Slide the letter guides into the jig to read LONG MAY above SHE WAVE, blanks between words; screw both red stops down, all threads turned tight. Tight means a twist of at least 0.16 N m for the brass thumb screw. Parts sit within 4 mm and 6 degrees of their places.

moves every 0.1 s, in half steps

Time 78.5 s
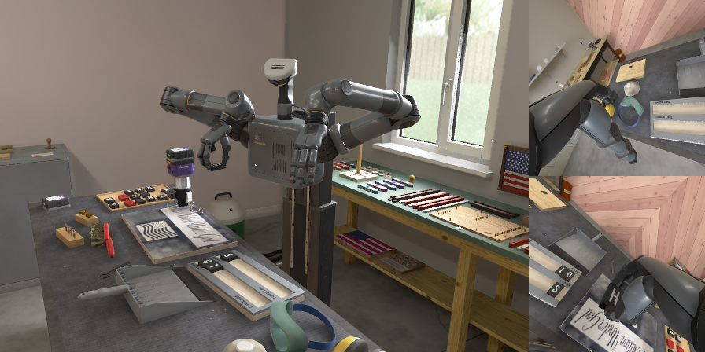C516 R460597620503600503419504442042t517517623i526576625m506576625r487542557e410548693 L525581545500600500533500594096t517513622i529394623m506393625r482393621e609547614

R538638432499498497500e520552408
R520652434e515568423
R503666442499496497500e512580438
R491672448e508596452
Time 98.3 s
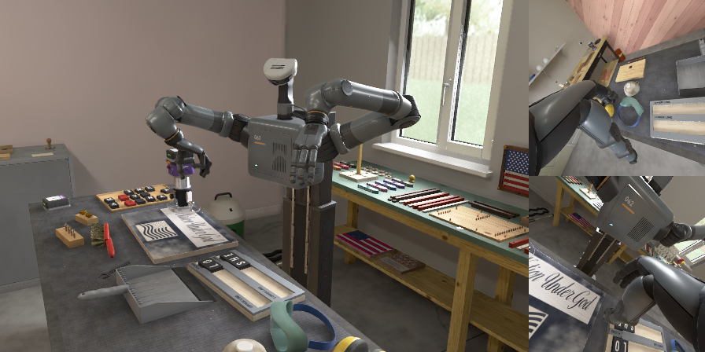C516 R436602626503600501589497546054t517512623i527582624m506582625r487540567e406557694 L524581545500600500533500594096t517513622i529394623m506393625r482393621e609547614

R417472603e481490605
R412490603503502499500e487498602
R410508599503504499500e492506595
R408524595502506501500e498512590
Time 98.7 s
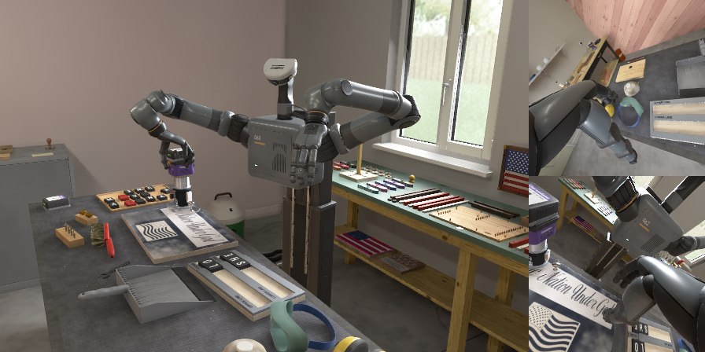C516 R418601647503600500590497544054t517512623i527582624m506582625r487540567e403556716 L524581545500600500533500594096t517513622i529394623m506393625r482393621e609547614

R406538591502506501500e502516580
R404546587503508499500e505516568
R404552583503512499500
R405556581502516501500
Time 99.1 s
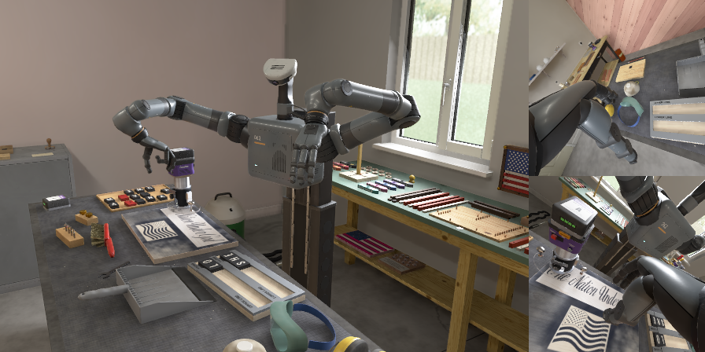C516 R400609663503600501592497538054t517512623i527582624m506582625r487540567e404560732 L524581545500600500533500594096t517513622i529394623m506393625r482393621e609548614

R405558578502520501500
R408558581502524501500
R411560583500530500500
R416558586499538502500e509508533
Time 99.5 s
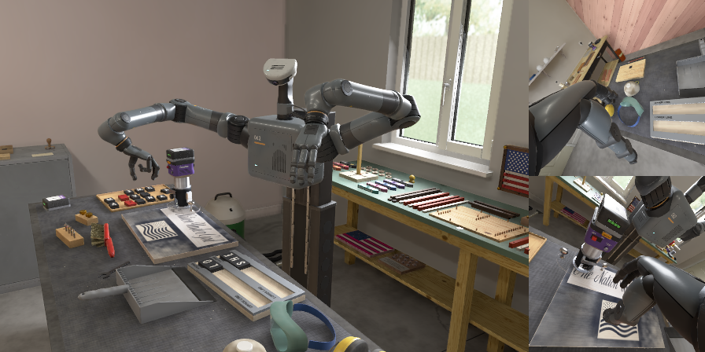C516 R378624682504600500598496517054t517512623i527582624m506582625r487540567e406564741 L524581545500600500533500594096t517513622i529394623m506393625r482393621e609548614

R420556591501544503500e512506532
R427554598501550503500e512506532
R435552605502558501500
R446548613502564501500
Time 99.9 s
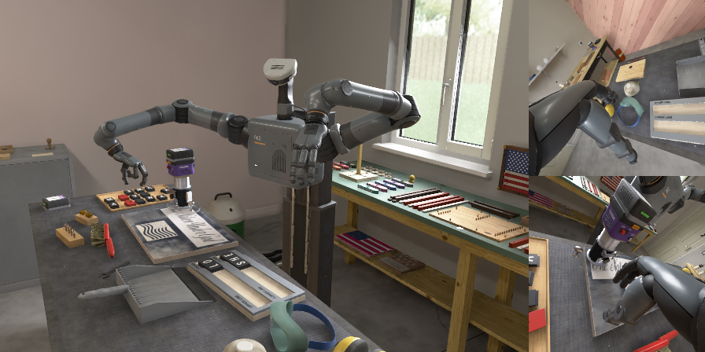C516 R363635704503600500597497477054t517512623i527582624m506582625r487540567e408565747 L524581545500600500533500594096t517513622i529394623m506393625r482393621e609548614

R459550619499570502500
R471556620499572502500
R483566616500572500500
R493570601502564501500
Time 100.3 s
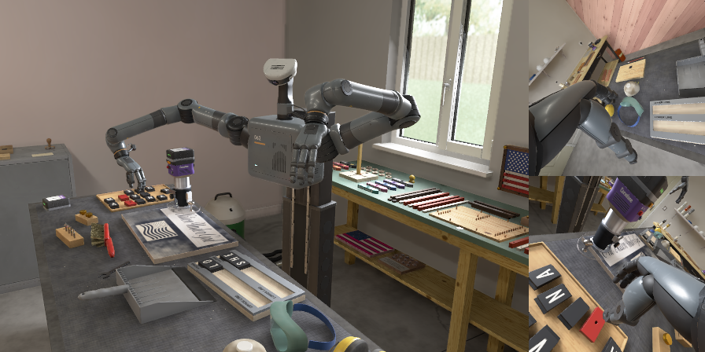C516 R357648729503600499572497431054t517512623i527582624m506582625r487540567e413566757 L524581546500600500533500594096t517513622i529394623m506393625r482393621e609548614

R498568578502550501500
R502554552499532502500
R501538527499516502500
R502522508500506500500
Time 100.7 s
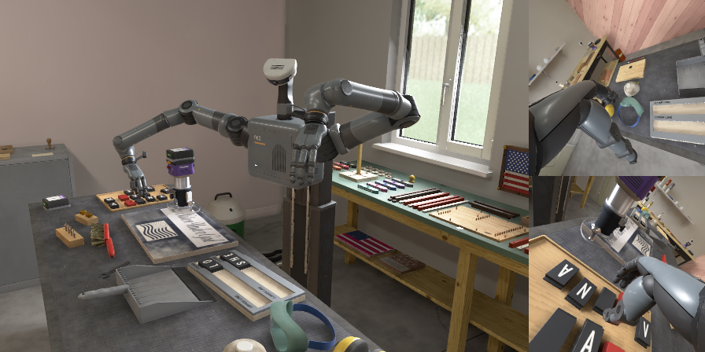C516 R357658739502600498557497418054t517512623i527582624m506582625r487540567e415568759 L524581546500600500533500594096t517513622i529394623m506393625r482393621e609548614

hold
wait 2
R500500500
hold
R500500500
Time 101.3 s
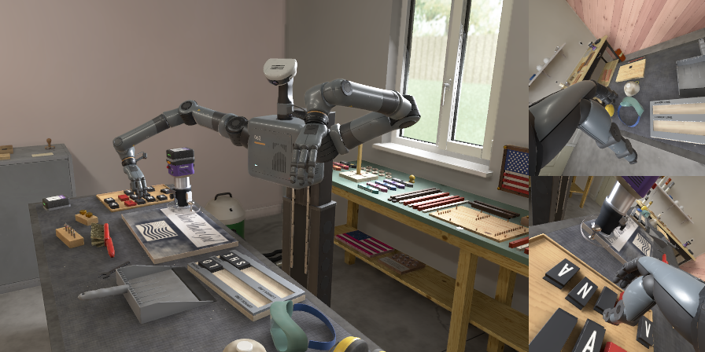C516 R357659739502600498556497417054t517512623i527582624m506582625r487540567e414568759 L524581545500600500533500594096t517513622i529394623m506393625r482393621e609548614

hold
hold
R500508500
R502516501
R502520501
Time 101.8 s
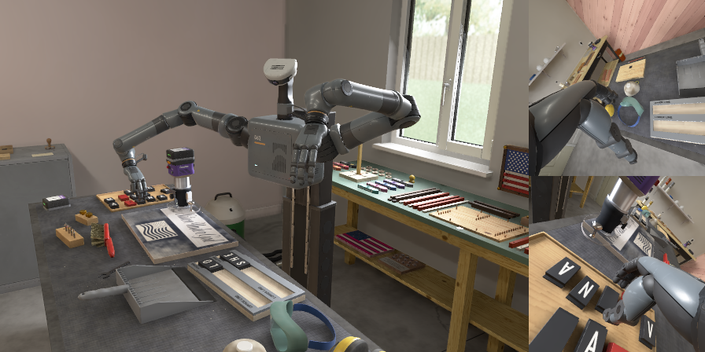C516 R357661739502600498556497417054t517512623i527582624m506582625r487540567e414569759 L524581545500600500533500594096t517513622i529394623m506393625r482393621e609548614

R500520500
R500518500
R500514500
R500508500
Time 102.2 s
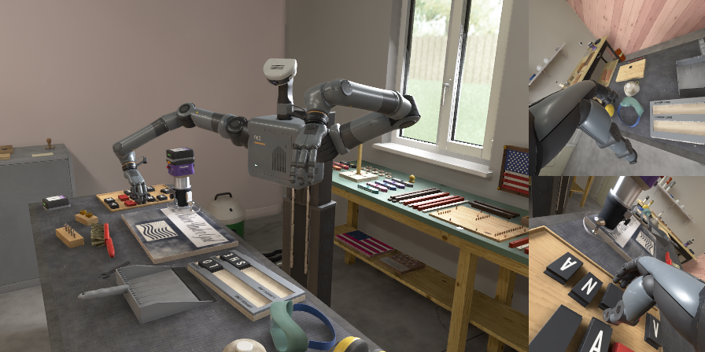C516 R357665739502600498556497417054t517512623i527582624m506582625r487540567e413571758 L524581545500600500533500594096t517513622i529394623m506393625r482393621e609548614

hold
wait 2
Rt500506500i500495500m500495500
hold
Ri500495500m500495500
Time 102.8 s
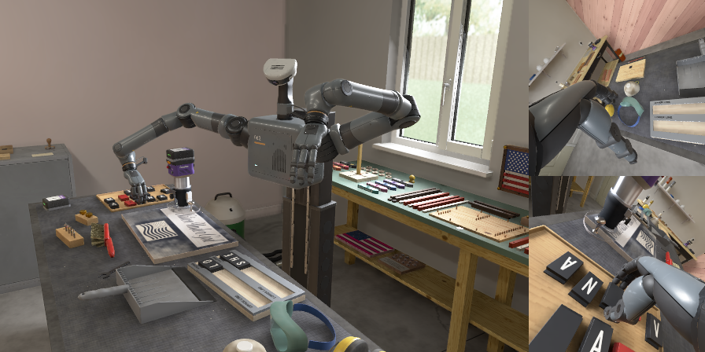C516 R357665739502600498556497417046t517516623i526578625m506578625r487540567e413571757 L524581545500600500533500594096t517513622i529394623m506393625r482393621e609548614

Rt500499500i500495500m500495500
Rt500501500i500499500m500499500
Rt500508499i500498500m500498499r500500498
Rt501514499i500497500m500497499r500500497
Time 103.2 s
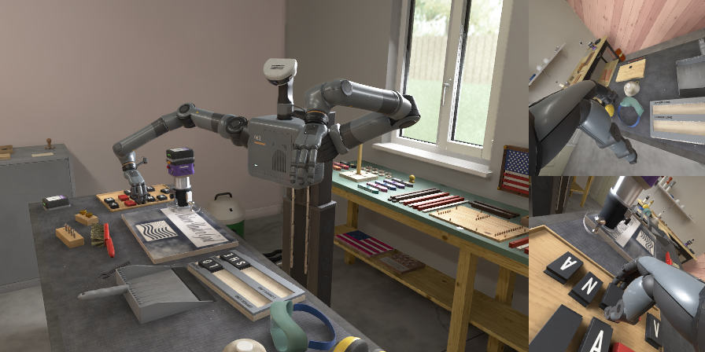C516 R357665739502600498556497417044t517516623i526576625m506577625r487540565e413571758 L524581545500600500533500594096t517513622i529394623m506393625r482393621e609548614

Rt501514498i500495499m500495498r500500497
R500494500t501513498i499493499m500492498r500500497
R500484500t501513498i499492499r500500497
R499460497r500500497
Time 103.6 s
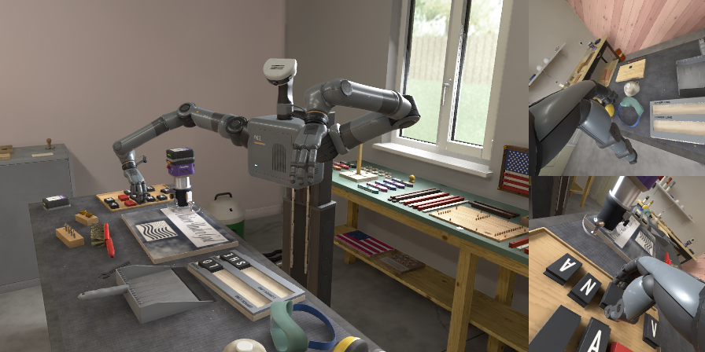C516 R357664739502600498556497417042t517518623i526576625m506577624r487540562e413571758 L524581545500600500533500594096t517513622i529394623m506393625r482393621e609548614

R500430493500498500500r500500497
R498418474500488500500
R494430443502476501500m500493499r500501497
R495454410502462501500
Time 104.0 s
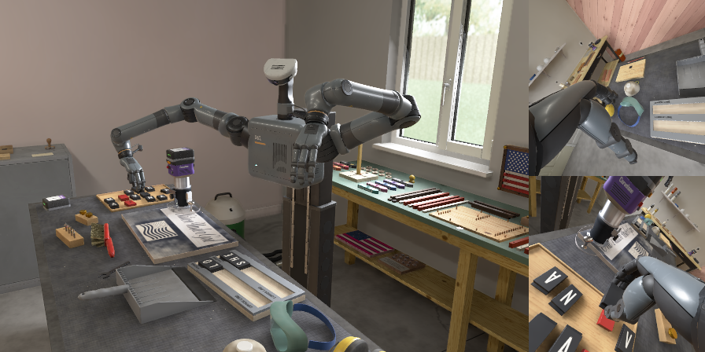C516 R357649733501600499563498423042t517517623i526576625m506576624r487541559e416565760 L525581546500600500533500594096t517513622i529394623m506393625r482393621e609548614

R498476384500448500500e466508453
R511490371500440500500r500501499
R527492369502436501500
R549490379502438501500
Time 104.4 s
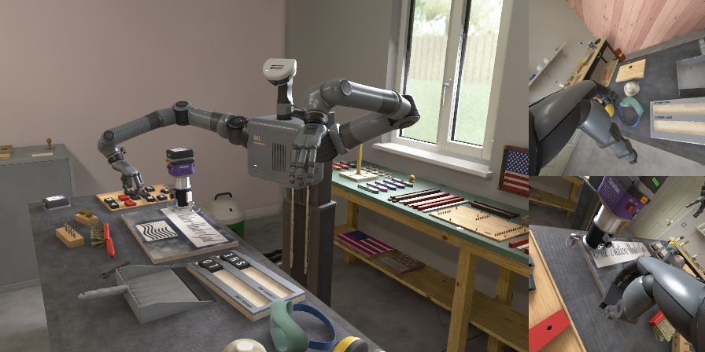C516 R360645704501600500592499461042t517517623i526576625m506576625r487542557e409568750 L524581545500600500533500594096t517513622i529394623m506393625r482393621e609548614

R566478386501440503500
R580470397499444502500
R588464407499448502500
R594460416500452500500e494484477
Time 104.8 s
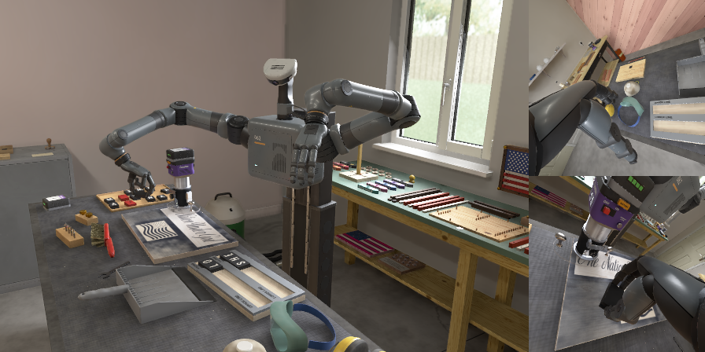C516 R378638682499600500600501502042t517517623i526576625m506576625r487542557e406567744 L524581545500600500533500594096t517513622i529394623m506393625r482393621e609548614

R600454422500456500500
R604450427500462500500
R603450432500466500500
R604450434498470499500
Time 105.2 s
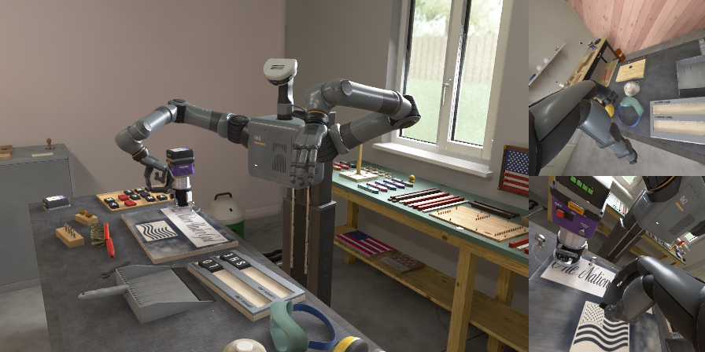C516 R400628667498600500596501529042t517517623i526576625m506576625r487542557e405564738 L524581545500600500533500594096t517513622i529394623m506393625r482393621e609548614

R606450434498472499500e491484453
R606452431500474500500e490482443
R604454430500478500500e490484431
R605458426498480499500e492490422
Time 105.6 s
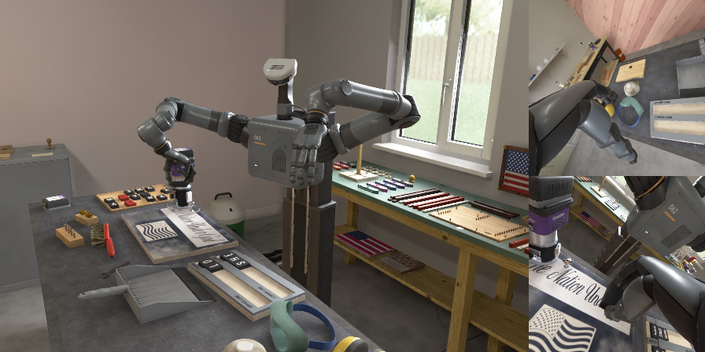C516 R423618652498600499589502546042t517517623i526576625m506576625r487542557e403561726 L524581545500600500533500594096t517513622i529394623m506393625r482393621e609548614

R604464423497482501500e497490411
R601476416497484501500e503492398
R596490410498488499500e510498387
R590508404500490500500e518506382
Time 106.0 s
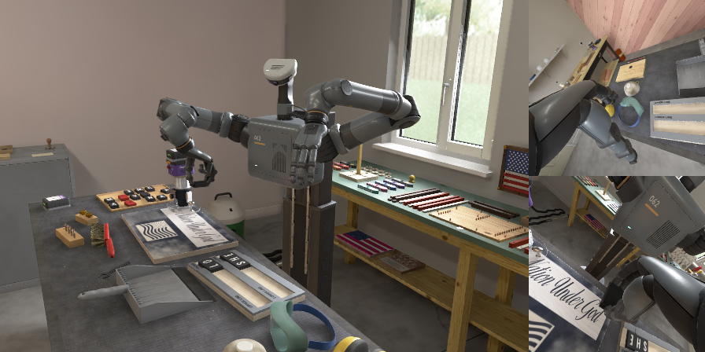C516 R444613634497600499583503556042t517517623i526576625m506576625r487542557e403559704 L524581546500600500533500594096t517513622i529394623m506393625r482393621e609548614

R583530401497492501500e527516383
R570554402497494501500e534526391
R557578403497496501500e541540395
R543604411e544552405
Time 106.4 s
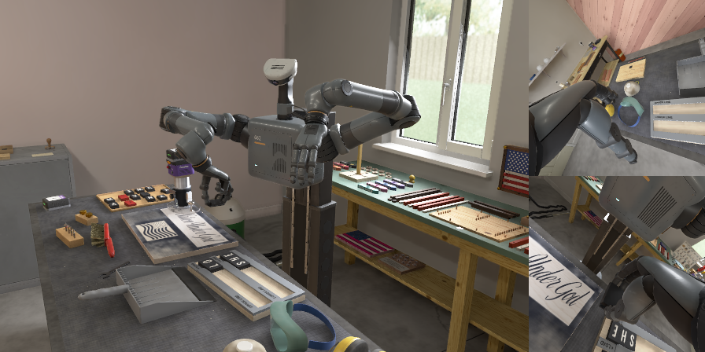C516 R458624616497600498580504560042t517517623i526576625m506576625r487542557e411564680 L525581545500600500533500594096t517513622i529394623m506393625r482393621e609548614

R532628420497498501500e546568416
R522632435e543572435
R514622454e537566452
R504594472
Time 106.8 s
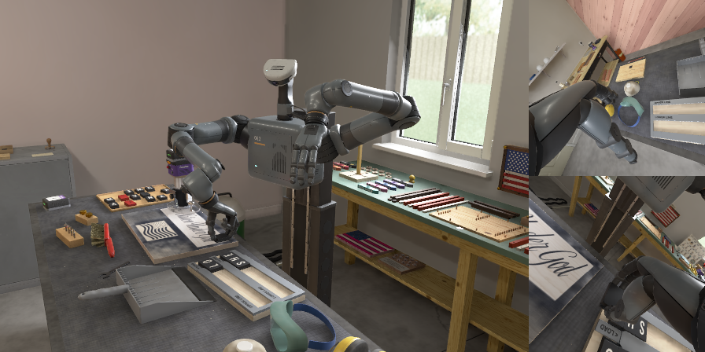C516 R464652601497600498579504561042t517517623i526576625m506576625r487542557e421578665 L524582545500600500533500594096t517513622i529394623m506393625r482393621e609548614

R500562486497500501500
R496532495
R497514501
hold
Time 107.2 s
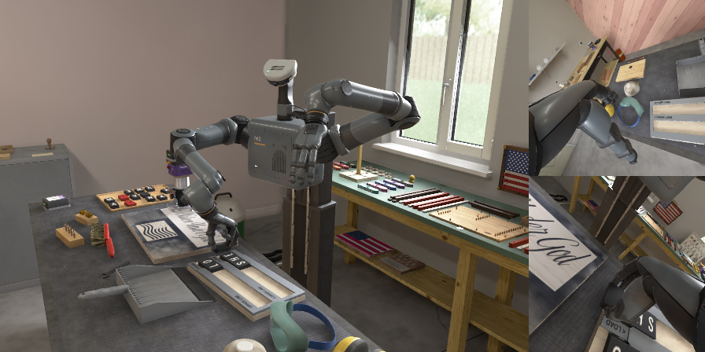C516 R464658600496600497579505561042t517517623i526576625m506576625r487542557e423584663 L524581545500600500533500594096t517513622i529394623m506393625r482393621e609548613

hold
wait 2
R499506497
R502512494500502500500
R503512495
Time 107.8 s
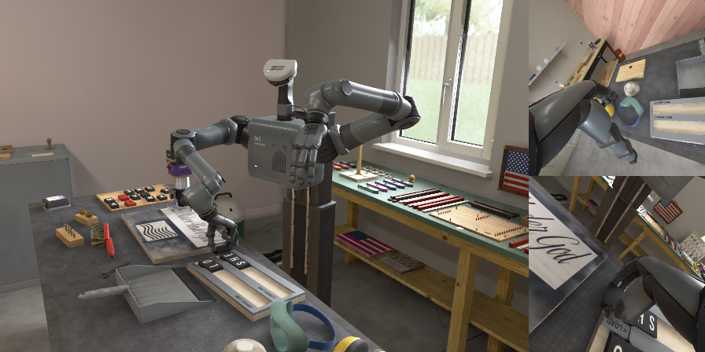C516 R464660599496600497580505560042t517517623i526576625m506576625r487542557e423584662 L524581545500600500533500594096t517513622i529394623m506393625r482393621e609548613

R505506496
R508502498
R509500501501500498500
R507502497506500492500
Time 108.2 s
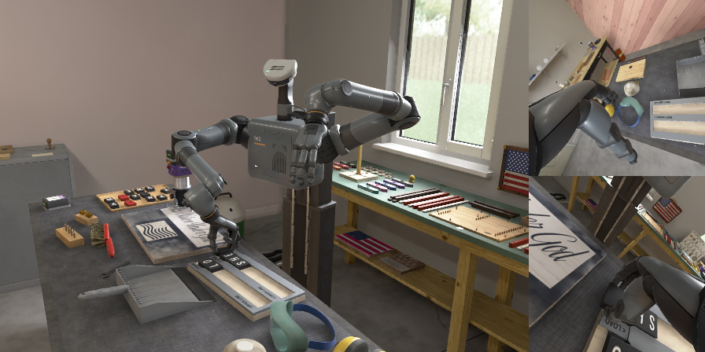C516 R466661599497600497580504560042t517517623i526576625m506576625r487542557e424585661 L524581545500600500533500594096t517513622i529394623m506393625r482393621e609548613

R503504492509500487500
R507504486507500490500
R512500482
R515500481e525498481
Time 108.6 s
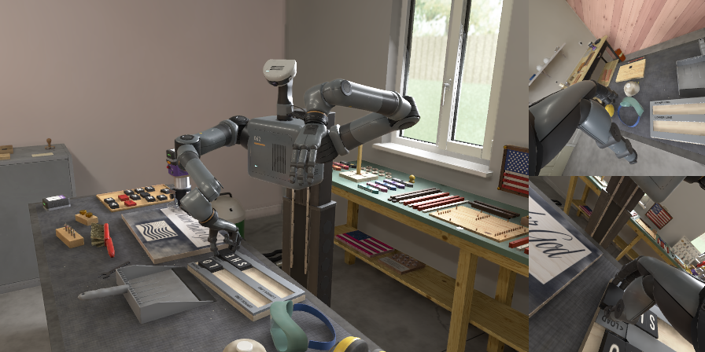C516 R467661596503600502580496560042t517517623i526576625m506576625r487542557e428589658 L524581545500600500533500594096t517513622i529394623m506393625r482393621e609548613

R514500483
R514500483
R512500482
R509500487
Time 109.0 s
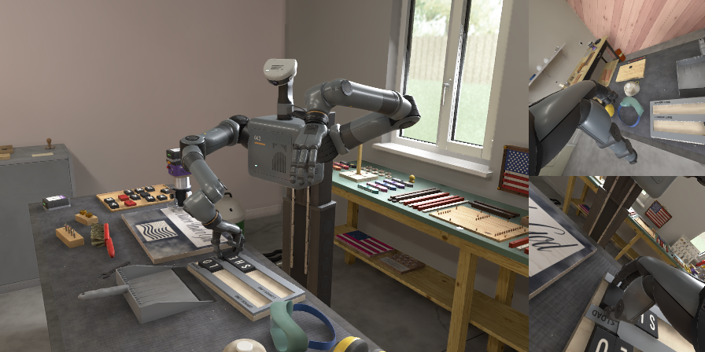C516 R470661592503600502580497560042t517517623i526576625m506576625r487542557e434589655 L524581545500600500533500594096t517513622i529394623m506393625r482393621e609548614

hold
R501500498
hold
hold
hold
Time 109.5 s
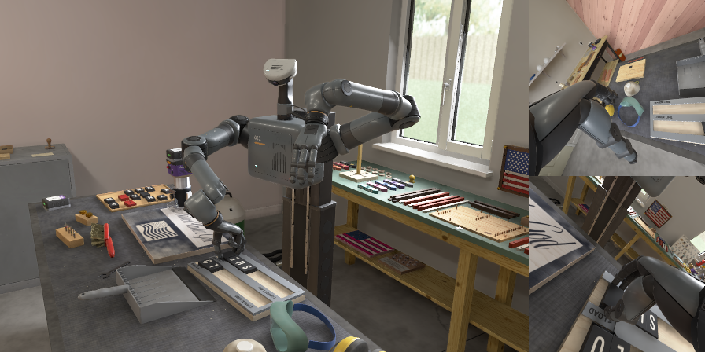C516 R471661591503600502580497560042t517517623i526576625m506576625r487542557e435589654 L524581545500600500533500594096t517513622i529394623m506393625r482393621e609548614

Rt501510499i500495499m500495499r500501500
Rt500503500i500498500m500498500r500501500
Rt500499500i500501500m500501500r500499500
Rt500499500i500501500r500499500
Rt500499500i500502500m500502500
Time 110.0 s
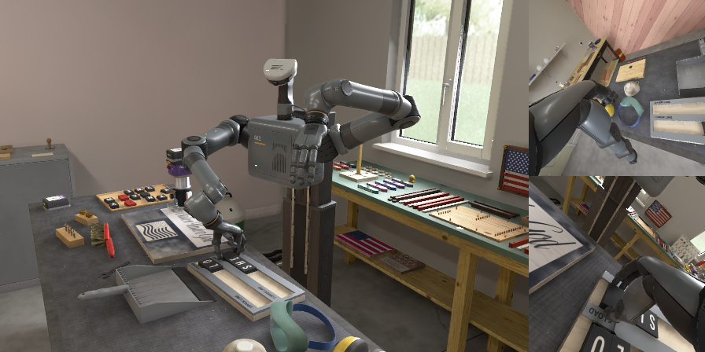C516 R471661591503600502580497560045t517515624i526577625m506577625r487542557e435589654 L524581545500600500533500594096t517513622i529394623m506393625r482393621e609548614

Rt500498500i500502500m500502500
Rt500495500i500505500m500505500r500500502
Rt500495500r500499505
Rt500496500m500502500r500498506
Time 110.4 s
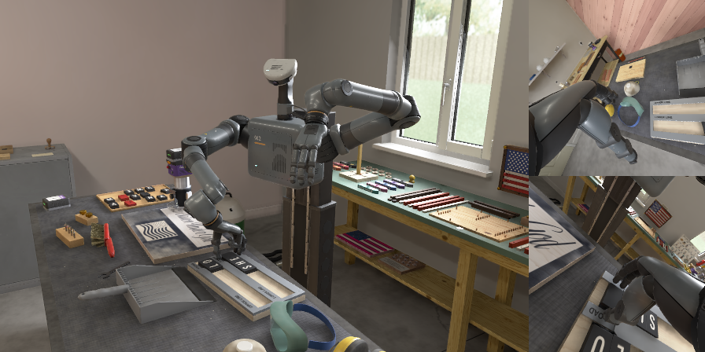C516 R471661591503600502580497560054t517511624i527582625m506582625r487541560e435589654 L524581545500600500533500594096t517513622i529394623m506393625r482393621e609548614

Rr500499506
Rr500500505
R500492500
R500478500t501499500r500500502
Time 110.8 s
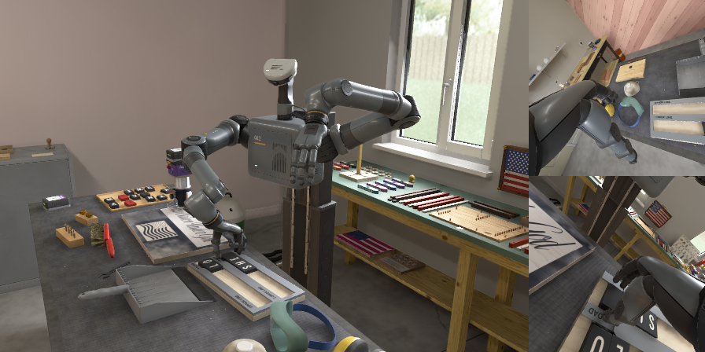C516 R471661591503600502580497560056t516510624i527582625m506582625r487540566e434589654 L524581545500600500533500594096t517513622i529394623m506393625r482393621e609548614

R497444501500502500500t500501500
R494408501500506500500e475452512
R482382502500518500500t500502500e462436521
R469370506500532500500e451428537
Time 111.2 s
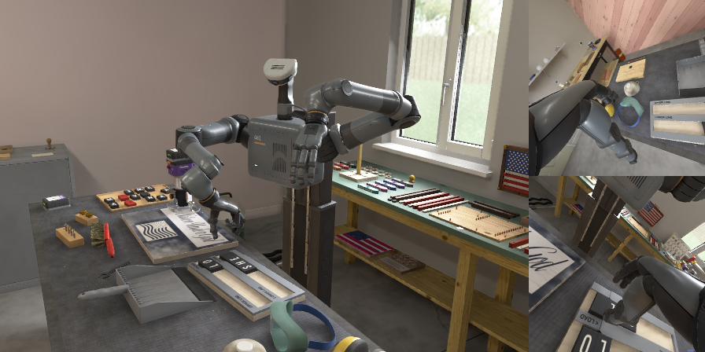C516 R468640591502600501585497552055t517511624i527582625m506582625r487540567e429579657 L525581545500600500533500594096t517513622i529394623m506393625r482393621e609548614

R451368513501552498500e435430562
R434374523501568498500e425432584
R420386538500580500500e420432613
R412398552500588500500e427434639
